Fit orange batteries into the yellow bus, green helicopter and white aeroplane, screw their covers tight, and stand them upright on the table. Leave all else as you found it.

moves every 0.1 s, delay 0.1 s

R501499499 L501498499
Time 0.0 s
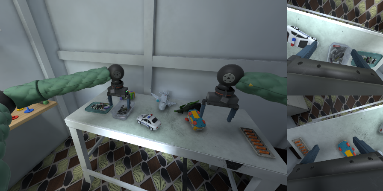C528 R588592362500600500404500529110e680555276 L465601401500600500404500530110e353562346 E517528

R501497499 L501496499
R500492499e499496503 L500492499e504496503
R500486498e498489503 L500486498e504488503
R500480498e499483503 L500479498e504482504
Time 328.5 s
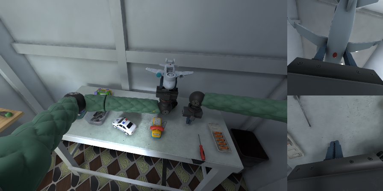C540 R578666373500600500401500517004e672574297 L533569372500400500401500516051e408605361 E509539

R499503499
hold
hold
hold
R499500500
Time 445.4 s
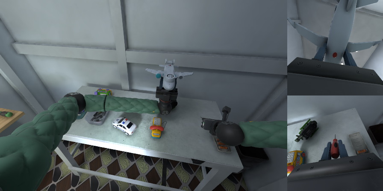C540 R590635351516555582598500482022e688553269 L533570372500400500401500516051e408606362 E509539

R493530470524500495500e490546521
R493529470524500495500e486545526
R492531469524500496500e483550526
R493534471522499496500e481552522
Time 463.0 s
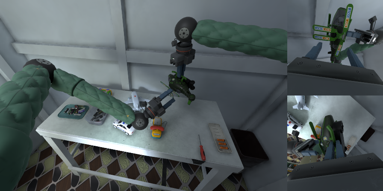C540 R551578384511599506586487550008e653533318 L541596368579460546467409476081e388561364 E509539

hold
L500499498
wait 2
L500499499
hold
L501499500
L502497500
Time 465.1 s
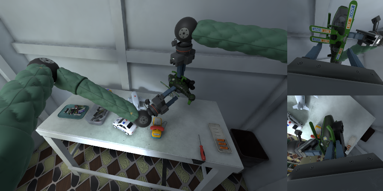C540 R551578384511599506586487550008e653532318 L546593372579459546467409476081e393559366 E509539

L507490524e507491503
L508492519
L509489513
L506494505
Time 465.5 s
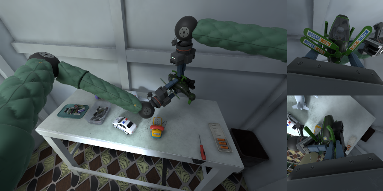C540 R551577384511599506586487550008e653532317 L550589382579459546467409476081e395554366 E509539

hold
hold
hold
L500499499500500500460
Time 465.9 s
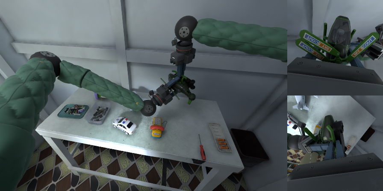C540 R551577384511599506586487550008e653532317 L551588383579460546467409476081e395554367 E509539

L500499499500500500460
L500499499500500500460
L499498499500500500460
L499499499500500500490
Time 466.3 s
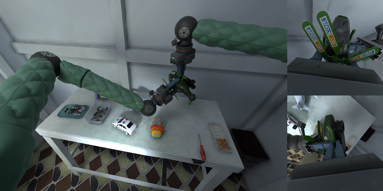C540 R551578384511599506586487550008e653533317 L551588383579460546467409477057e395554367 E509539

L499499499500500500490
L499499499500500500490
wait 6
R500498499500500500516
hold
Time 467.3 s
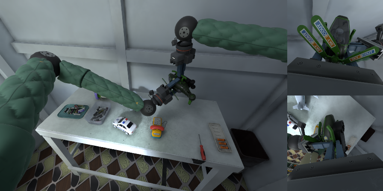C540 R550578384511599506586488550009e653533317 L551588383579460546467409476057e395554367 E509539

hold
hold
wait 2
R498486498
R498473496500500500505e496489502 L500498498500500499500
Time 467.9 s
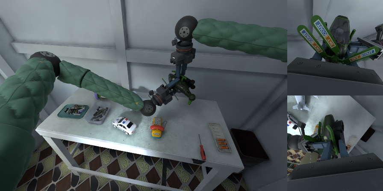C540 R551577384511599506586488550024e653532317 L551588383579460546467408477057e395554367 E509539

R506467489502502501500e505487493 L497494496501503493500
R518471482505505502518e518493481 L494488494503508486500
R534484474508507503500e533503466 L491484491505512478500
R545497469510509503500e543511454 L489480488505515472500e508529502
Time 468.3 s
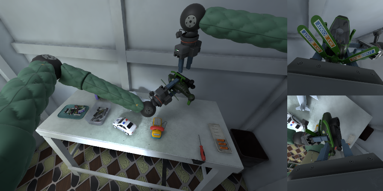C540 R556566379509599510588487545042e662528308 L550586381576447539452415478057e395562366 E509539

R549503467511510504500e545516447 L487478488506517469500e515531503
R549505467511510504500e543518443 L485478488506518468500e520531504
R548505467511509504500e540518439 L482479488506518467500e525531505
R547507467511510504500 L480479488506518466500e530529505
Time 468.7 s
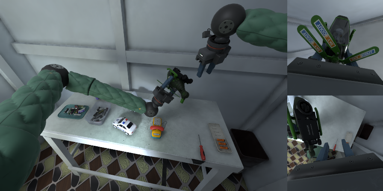C540 R577568365506596526594486530042e681535281 L543577377551415517416447489057e401573368 E509539

R540519472512511504500 L481481489505517468500e530528504
R532533478513512504500 L481483490505516470500e525543498
R516547489513512504500 L485487493504512476500e518547494
R502554499512511504500 L488491496503508483500e513540493
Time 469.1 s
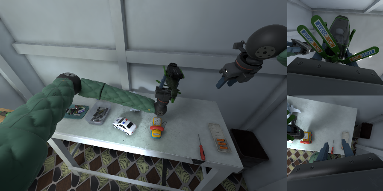C540 R593579355506590543599488511042e691545258 L535570373511401502401490510057e409589368 E509539

R496557504511510504500 L492495499501505491500e510522496
R495558505511510504500 L496498500e506510498
R495557503512509503500
R496557501513509503500
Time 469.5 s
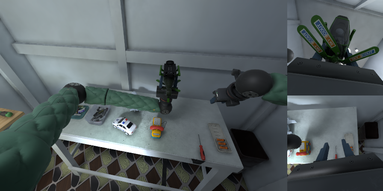C540 R592605356509582556600494494042e692557256 L533569372499400500401501516057e411594366 E509539

R495555495516508502500
R495553489519506501500
R494545483520503499500
R494537479521501497500
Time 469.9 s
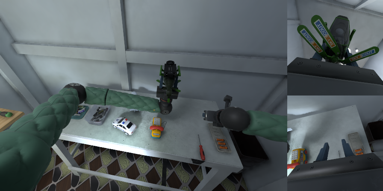C540 R590629354513567573598500483042e692572254 L533569372499400500401500516057e411594366 E509539

R495533477522501496500
R495531475523500496500e495532493
R494530473523500495500
R493531472524500495500
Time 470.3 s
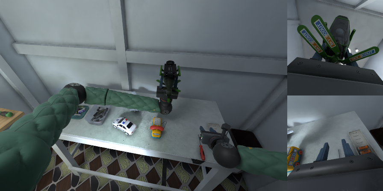C540 R589644344517539590598500482042e690586250 L533569373500400500401500516057e411594367 E509539

R493533471525500495500
R494528473523499496500
R494521477518499497500
R496511486511500498500
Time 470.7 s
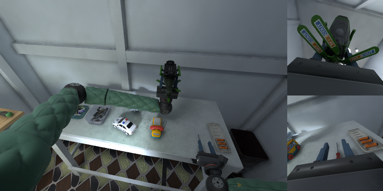C540 R586657332518507598598500482042e685602248 L533569373500400500401500516057e411594367 E509539

R498504495
hold
R499498500
hold
